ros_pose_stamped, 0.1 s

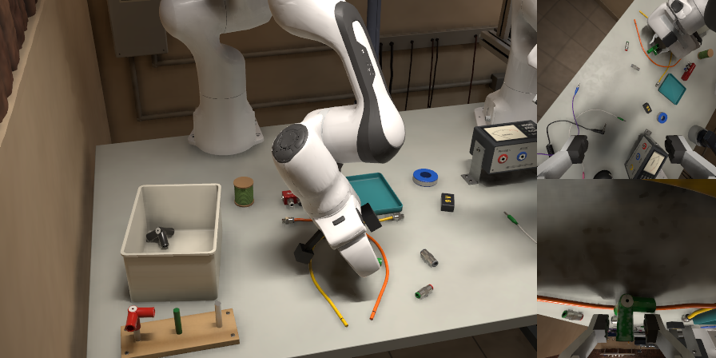R 529 -85 32, -8 49 -87, -99 -15 0, 36. L 520 221 300, 5 -43 -90, -64 -70 30, 80. Camera 1402 -259 759, -84 0 -55, 1 100 -1
right_pose: {position: {x: 0.5290, y: -0.0845, z: 0.0320}, orientation: {x: -0.734, y: 0.628, z: 0.197, w: 0.168}}
right_gripper: {position: 0.0359}
left_pose: {position: {x: 0.5197, y: 0.2207, z: 0.2999}, orientation: {x: 0.918, y: -0.329, z: 0.097, w: 0.201}}
left_gripper: {position: 0.0800}

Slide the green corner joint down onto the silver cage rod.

right_gripper: {position: 0.0000}
left_pose: {position: {x: 0.5196, y: 0.2208, z: 0.2999}, orientation: {x: 0.918, y: -0.329, z: 0.097, w: 0.201}}
